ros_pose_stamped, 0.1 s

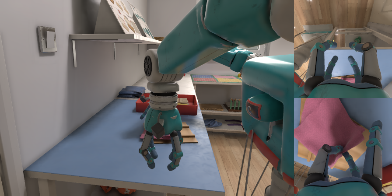R 459 -217 54, 1 0 -100, -11 -99 -1, 0, tips 0 -9 121, 84 0 119, 0 5 119, -76 0 122. L 424 224 120, -1 1 -100, 74 67 0, 43, tips 0 29 123, 28 0 123, 0 -28 123, -28 0 123. Base. Camera 405 646 371, 12 -96 -24, -99 -13 0
right_pose: {position: {x: 0.4593, y: -0.2174, z: 0.0540}, orientation: {x: -0.999, y: 0.054, z: -0.004, w: 0.003}}
right_gripper: {position: 0.0000}
right_thumb: {thumb_x: 0.0000, thumb_y: -0.0087, thumb_z: 0.1205}
right_index: {index_x: 0.0835, index_y: 0.0000, index_z: 0.1185}
right_middle: {middle_x: 0.0000, middle_y: 0.0047, middle_z: 0.1188}
right_ring: {ring_x: -0.0757, ring_y: 0.0000, ring_z: 0.1221}
left_pose: {position: {x: 0.4238, y: 0.2245, z: 0.1200}, orientation: {x: -0.404, y: -0.915, z: -0.002, w: 0.004}}
left_gripper: {position: 0.0433}
left_thumb: {thumb_x: 0.0000, thumb_y: 0.0285, thumb_z: 0.1230}
left_index: {index_x: 0.0283, index_y: 0.0000, index_z: 0.1228}
left_middle: {middle_x: 0.0000, middle_y: -0.0281, middle_z: 0.1229}
left_ring: {ring_x: -0.0281, ring_y: 0.0000, ring_z: 0.1228}
base: {forward: 0.0000, left: 0.0000, turn_left: 0.000}

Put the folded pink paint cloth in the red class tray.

right_pose: {position: {x: 0.4603, y: -0.2289, z: 0.0560}, orientation: {x: -0.999, y: 0.050, z: -0.003, w: 0.003}}
right_thumb: {thumb_x: 0.0000, thumb_y: 0.0070, thumb_z: 0.1099}
right_index: {index_x: 0.0840, index_y: 0.0000, index_z: 0.1178}
right_middle: {middle_x: 0.0000, middle_y: -0.0165, middle_z: 0.1024}
right_ring: {ring_x: -0.0756, ring_y: 0.0000, ring_z: 0.1222}
left_pose: {position: {x: 0.4237, y: 0.2245, z: 0.1199}, orientation: {x: -0.405, y: -0.915, z: -0.002, w: 0.004}}
left_gripper: {position: 0.0441}
left_thumb: {thumb_x: 0.0000, thumb_y: 0.0291, thumb_z: 0.1232}
left_index: {index_x: 0.0283, index_y: 0.0000, index_z: 0.1227}
left_middle: {middle_x: 0.0000, middle_y: -0.0292, middle_z: 0.1228}
left_ring: {ring_x: -0.0284, ring_y: 0.0000, ring_z: 0.1229}
base: {forward: 0.0001, left: 0.0000, turn_left: 0.000}
